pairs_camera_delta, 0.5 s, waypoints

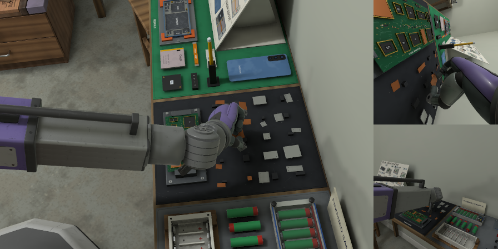R 125 20 1059, 67 29 68, -22 -80 56, 7, tips 18 28 104, 18 67 105, 7 33 78, -8 30 71, -17 30 63. Base. Camera 908, -10 -58 -81

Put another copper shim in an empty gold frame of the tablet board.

position x=-84 y=-27 z=+18 rotation rx=+0.3 ry=+2.3 rz=+3.3 grip=-3 thumb thumb_x=+0 thumb_y=+2 thumb_z=-1 index index_x=+1 index_y=-4 index_z=-1 middle middle_x=+0 middle_y=+1 middle_z=+0 ring ring_x=+0 ring_y=+0 ring_z=-1 little little_x=+1 little_y=+0 little_z=+0 | base forward=+0 left=+0 turn_left=+0.0
